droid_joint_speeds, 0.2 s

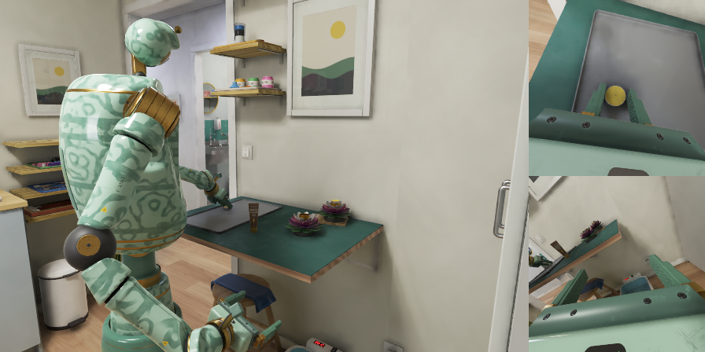R joints -32 21 14 74 -52 72 -138, 252 -361 -8, 87 48 -7, 44 -84 -32, 110. L joints -1 57 -24 99 23 -57 -95, 440 481 29, 61 31 -73, 44 -90 0, 38. Torso joints 429. Base. Camera -46 -1071 474, 40 90 -18, 91 -41 0

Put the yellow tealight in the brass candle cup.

[0.00, 0.00, 0.00, 0.00, 0.00, 0.00, 0.00, 0.00, -0.01, 0.00, 0.00, 0.00, -0.01, 0.01, 0.00, 0.70, 0.000, 0.000, 0.000, 0.00]
